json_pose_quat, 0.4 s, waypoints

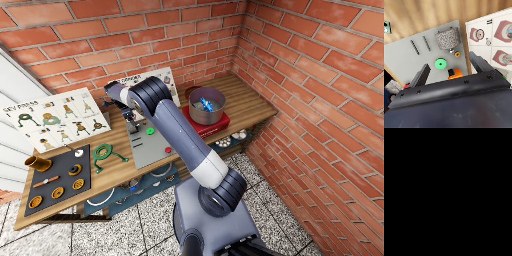R 605 326 157, 13 2 -99, 98 15 13, 98. Base. Camera 11 133 757, 55 -18 -81, -31 -95 0
{"arm": {"position": [0.605, 0.326, 0.157], "rotation": [0.041, 0.651, 0.757, 0.049], "gripper": 0.098}, "base": [0.000, 0.000, 0.000]}

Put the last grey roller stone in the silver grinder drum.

{"arm": {"position": [0.615, 0.364, 0.112], "rotation": [0.047, 0.650, 0.756, 0.060]}}
